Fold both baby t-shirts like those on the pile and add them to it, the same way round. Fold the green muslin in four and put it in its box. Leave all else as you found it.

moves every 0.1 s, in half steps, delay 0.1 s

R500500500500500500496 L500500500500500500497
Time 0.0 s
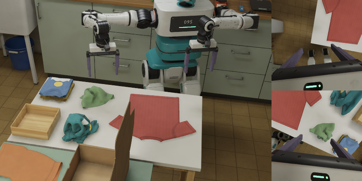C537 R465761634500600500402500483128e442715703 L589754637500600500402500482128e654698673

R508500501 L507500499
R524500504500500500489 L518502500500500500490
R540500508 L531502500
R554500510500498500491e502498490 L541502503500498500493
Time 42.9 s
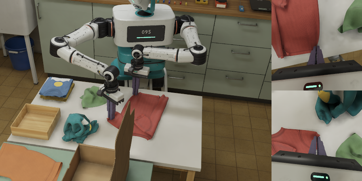C537 R477797591499600500427499569005e413718627 L508798644497600500403497526003e584725630

R513470494499484508500 L506488498503502513500
R516468494499482508500 L506488498504504515500
R517470496501482507500 L506488498506502516500
R519472495501482507500 L507490499506500516500
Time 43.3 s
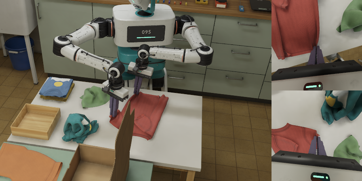C537 R480791590493600499420495559005e418714624 L510795643487599503405487528003e593727632

R521472493499482508500 L509492498504500515500
R522474495500482510500 L509492498504502515500
R525476492502482509500 L509492498504500515500
R528480493501482507500 L509494498504500515500
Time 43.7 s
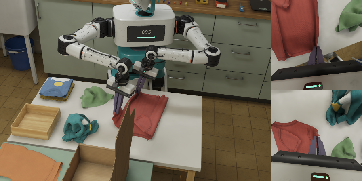C537 R485785589487599498413489548005e425711621 L511793643476597507407475528003e603730635

R528484493501482507500 L510496497504500515500
R528486493501482507500 L510496497504500515500
R529488492501482507500 L510496497504500515500
R531490490502484509500 L510498497504500515500
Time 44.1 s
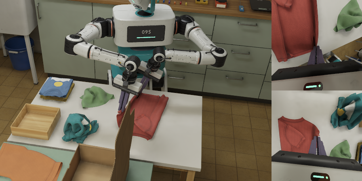C537 R491781587482598497408484535005e434709618 L514792642466593510410464527003e612733639

R534492491502484509500e552488491 L510498497504500515500
R534496491501484507500 L513498497504500515500
R534498491501484507500 L512498498504500515500
R532502492502482509500 L510500497504500515500
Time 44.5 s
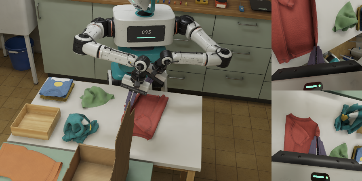C537 R498779585476597495405478523005e444707616 L516791641456589513415454525003e620737645

R532504492502482509500 L510502497504500515500
R534506491502484509500 L512504495504500515500
R532510489504484507500 L513504497504500515500
R531514490504484507500 L510504497504500515500
